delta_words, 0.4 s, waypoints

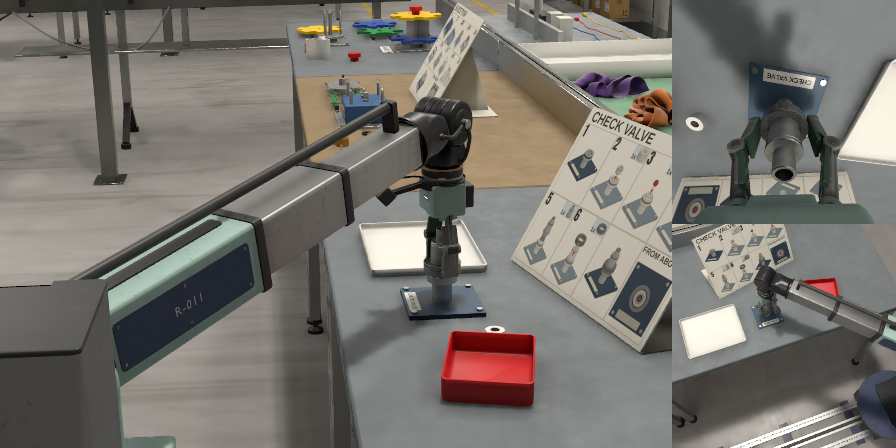R 153 602 1661, 0 100 0, -27 0 96, 57. Base. Camera 673, -1 31 95, 100 2 0

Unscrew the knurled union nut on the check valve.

R down 1 ccw 59 close 10
